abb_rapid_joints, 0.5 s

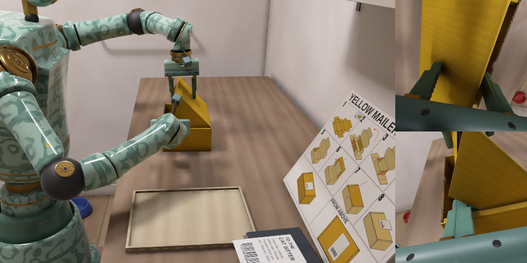R joints 50 44 -46 103 130 -60 -45, 504 -73 89, 7 95 -31, 100 -8 0, 0. L joints 113 14 -95 82 133 -107 7, 546 32 151, 5 0 -100, -100 8 -5, 60. Torso joints 243. Base. Camera 472 -1165 542, 9 91 -40, 100 -10 1
T_ROB_R: MoveAbsJ [50.1,43.9,-46.0,102.7,130.0,-59.9,-45.4], vmax, fine, tool0;
T_ROB_R: g_MoveTo 0.0;
T_ROB_L: MoveAbsJ [113.5,13.6,-95.5,81.8,132.7,-106.7,7.1], vmax, fine, tool0;
T_ROB_L: g_MoveTo 60.4;
Set_torso [242.8];
Set_base [0.0,0.0,0.0];

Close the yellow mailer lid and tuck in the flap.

T_ROB_R: MoveAbsJ [48.9,49.1,-43.7,106.2,133.5,-61.4,-44.8], vmax, fine, tool0;
T_ROB_R: g_MoveTo 0.2;
T_ROB_L: MoveAbsJ [114.3,14.5,-96.9,85.1,130.5,-103.9,8.1], vmax, fine, tool0;
T_ROB_L: g_MoveTo 57.4;
Set_base [0.1,0.0,0.0];
